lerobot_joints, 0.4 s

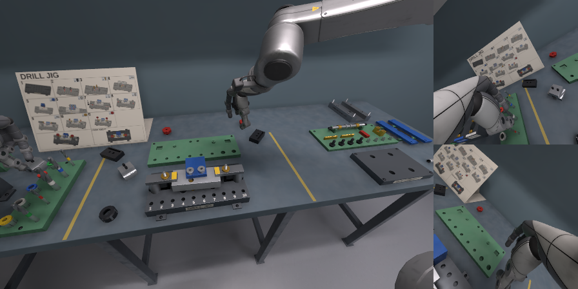R joints 123 70 -109 114 -91 51 -123, 560 -141 182, 0 0 -100, 97 26 0, 35, tips 14 17 129, 18 88 132, 7 48 96, -11 43 71. L joints 103 110 -85 127 -95 71 -125, 462 380 192, 0 0 -100, -97 -23 0, 6, tips 16 -34 134, 17 -67 135, 7 -47 80, -11 -43 71. Torso joints 619. Base. Head -9 41. Camera 137 -12 465, 74 -12 -66, -16 -99 0
{"right_j1.pos": 123.1, "right_j2.pos": 69.9, "right_j3.pos": -108.5, "right_j4.pos": 114.1, "right_j5.pos": -91.1, "right_j6.pos": 50.5, "right_j7.pos": -123.1, "right_grip.pos": 34, "right_thumb_x.pos": 13.5, "right_thumb_y.pos": 17.0, "right_thumb_z.pos": 129.3, "right_index_x.pos": 17.6, "right_index_y.pos": 88.2, "right_index_z.pos": 132.3, "right_middle_x.pos": 7.0, "right_middle_y.pos": 48.3, "right_middle_z.pos": 96.2, "right_ring_x.pos": -10.6, "right_ring_y.pos": 43.5, "right_ring_z.pos": 71.1, "left_j1.pos": 102.8, "left_j2.pos": 109.6, "left_j3.pos": -84.6, "left_j4.pos": 126.9, "left_j5.pos": -95.3, "left_j6.pos": 71.5, "left_j7.pos": -124.8, "left_grip.pos": 6, "left_thumb_x.pos": 15.8, "left_thumb_y.pos": -34.2, "left_thumb_z.pos": 134.4, "left_index_x.pos": 16.5, "left_index_y.pos": -67.2, "left_index_z.pos": 135.2, "left_middle_x.pos": 7.2, "left_middle_y.pos": -46.6, "left_middle_z.pos": 79.9, "left_ring_x.pos": -10.8, "left_ring_y.pos": -43.3, "left_ring_z.pos": 71.3, "t1.pos": 618.6, "forward.pos": 0.0, "left.pos": 0.0, "turn_left.pos": 0.0, "pan.pos": -9.0, "tilt.pos": 41.0}

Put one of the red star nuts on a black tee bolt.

{"right_j1.pos": 123.0, "right_j2.pos": 69.9, "right_j3.pos": -108.5, "right_j4.pos": 114.1, "right_j5.pos": -91.1, "right_j6.pos": 50.5, "right_j7.pos": -123.1, "right_grip.pos": 100, "right_thumb_x.pos": 8.5, "right_thumb_y.pos": -9.5, "right_thumb_z.pos": 133.1, "right_index_x.pos": 25.2, "right_index_y.pos": 111.6, "right_index_z.pos": 135.1, "right_middle_x.pos": 6.7, "right_middle_y.pos": 110.0, "right_middle_z.pos": 134.7, "right_ring_x.pos": -10.6, "right_ring_y.pos": 43.0, "right_ring_z.pos": 71.2, "left_j1.pos": 102.7, "left_j2.pos": 109.6, "left_j3.pos": -84.6, "left_j4.pos": 126.9, "left_j5.pos": -95.3, "left_j6.pos": 71.5, "left_j7.pos": -124.8, "left_grip.pos": 6, "left_thumb_x.pos": 15.8, "left_thumb_y.pos": -34.2, "left_thumb_z.pos": 133.6, "left_index_x.pos": 16.4, "left_index_y.pos": -67.0, "left_index_z.pos": 135.1, "left_middle_x.pos": 7.1, "left_middle_y.pos": -46.6, "left_middle_z.pos": 80.1, "left_ring_x.pos": -10.8, "left_ring_y.pos": -43.3, "left_ring_z.pos": 71.4, "t1.pos": 618.6, "forward.pos": 0.2, "left.pos": 0.0, "turn_left.pos": 0.0, "pan.pos": -8.8, "tilt.pos": 41.0}
